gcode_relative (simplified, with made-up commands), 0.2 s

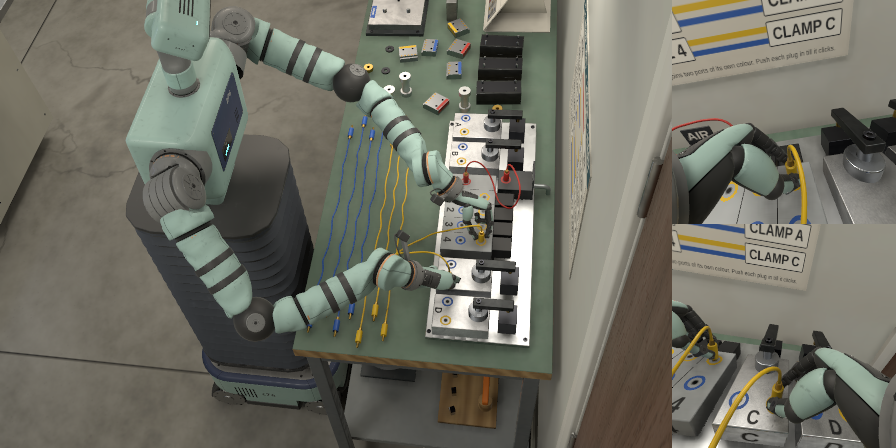R 583 -187 76, 18 55 -81, 95 -31 0, 5, tips 13 27 104, 13 53 106, 5 37 53. L 648 -65 76, 17 -55 -82, -95 -30 0, 6, tips 14 -26 104, 14 -52 106, 6 -38 53. Base. Camera 687 -1132 1615, -20 56 -80, 98 16 -13

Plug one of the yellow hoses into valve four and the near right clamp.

T1 G91 G1 X0.4 Y0.0 Z7.3 A-7.1 B2.1 C-0.1 S9.8
T1 M100 (thumb) 0.0 -1.5 0.2
T1 M100 (index) 0.2 3.0 0.0
T2 G91 G1 X0.9 Y-0.7 Z7.0 A6.6 B2.0 C0.1 S13.6
T2 M100 (thumb) -1.4 5.0 0.1
T2 M100 (index) -0.2 -4.5 0.0
T2 M100 (middle) 0.0 -1.2 2.2
